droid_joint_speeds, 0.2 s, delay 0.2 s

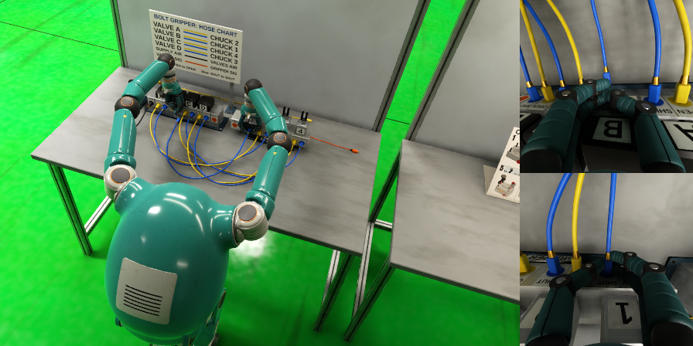R joints 131 35 -78 48 98 -96 -53, 661 -58 65, 4 1 -100, -9 100 1, 6, tips 0 -10 144, 12 12 146, -12 13 147. L joints 128 56 -88 38 114 -100 -88, 665 293 66, -9 -17 -98, 15 97 -19, 0, tips 0 1 143, 12 -3 145, -12 -2 145. Torso joints 322. Base. Camera -711 -412 1293, 67 14 -73, 29 -95 8

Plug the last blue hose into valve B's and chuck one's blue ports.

[0.04, 0.04, 0.03, 0.08, 0.02, -0.06, 0.10, 0.81, 0.000, -0.037, 0.006, 0.000, 0.027, 0.003, 0.000, 0.027, 0.004, 0.01, 0.12, 0.02, 0.23, 0.01, 0.02, 0.13, 0.86, 0.000, 0.041, 0.009, 0.000, -0.020, 0.005, 0.000, -0.023, 0.005, 0.000, 0.000, 0.000, 0.00]
